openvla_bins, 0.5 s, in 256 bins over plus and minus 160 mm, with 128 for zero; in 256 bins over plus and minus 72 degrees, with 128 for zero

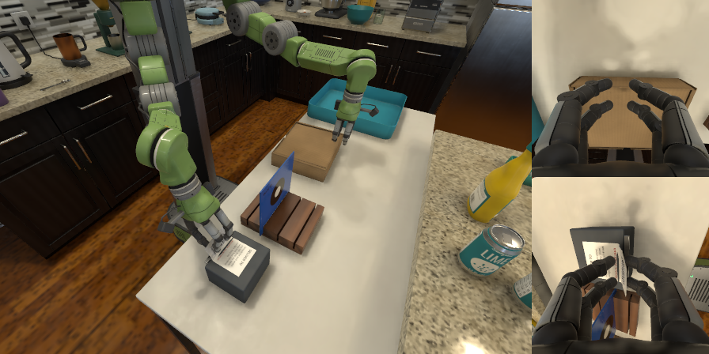R -116 149 587, 28 80 53, -82 -8 57, 11, tips 18 -14 147, 18 13 147, -18 15 147, -18 -13 147. L 277 -145 904, -2 72 70, -45 62 -65, 22, tips 18 19 146, 18 -19 146, -18 -19 146, -18 19 146. Base. Camera 1443, 2 -72 -69

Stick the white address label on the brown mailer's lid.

125 127 130 128 128 128 0 128 132 128 128 124 128 128 124 128 128 131 128 128 128 128 128 128 128 46 128 128 128 128 128 128 128 128 128 128 128 128 128 128 128
